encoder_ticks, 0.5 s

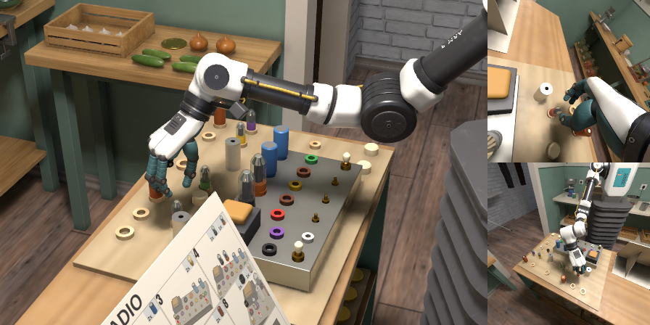R joints 32 14 73 35 -76 -38, 586 -279 105, 0 1 -100, 83 56 0, 29, tips 15 25 124, 24 68 125, 6 69 126, -10 40 66, -21 40 59. Torso joints 458. Base. Camera 483 873 882, -2 -85 -53, -100 2 0
2412,2208,2876,2448,1186,1614,29,15,25,124,24,68,125,6,69,126,-10,40,66,-21,40,59,458,0,0,2048

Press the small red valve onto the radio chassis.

2416,2206,2860,2446,1198,1605,29,15,25,124,24,69,125,6,69,125,-10,41,66,-21,40,58,458,0,0,2048
